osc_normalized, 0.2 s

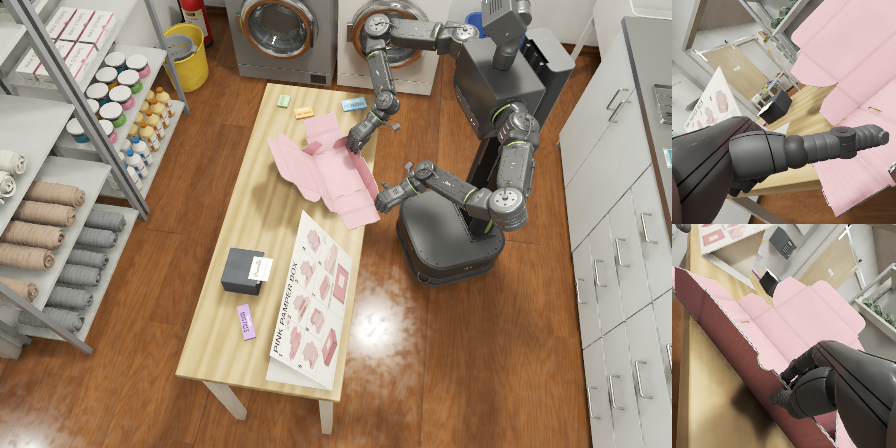R 496 -49 45, 25 10 -96, 90 35 27, 0, tips 15 38 103, 18 48 105, 2 44 105, -11 42 103, -23 43 92. L 506 232 78, 34 4 -94, -93 -10 -34, 22, tips 90 0 67, 17 -35 53, 5 -33 54, -8 -32 49, -18 -32 46. Base. Camera 888 1046 1448, -14 -50 -86, -96 27 1

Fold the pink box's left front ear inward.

[0.000, 0.000, 0.000, 0.000, 0.000, 0.000, 1.00, -0.005, -0.004, 0.006, 0.000, 0.000, 0.000, 0.000, 0.000, 0.000, 0.003, -0.018, -0.012, 0.000, 0.000, 0.000, 0.000, 0.000, 0.000, 0.000, 0.000, 0.000, 0.47, 0.000, 0.000, 0.000, 0.000, 0.000, 0.000, 0.000, 0.000, 0.000, 0.000, 0.000, 0.000, 0.000, 0.000, 0.000, 0.000, 0.000, 0.000]
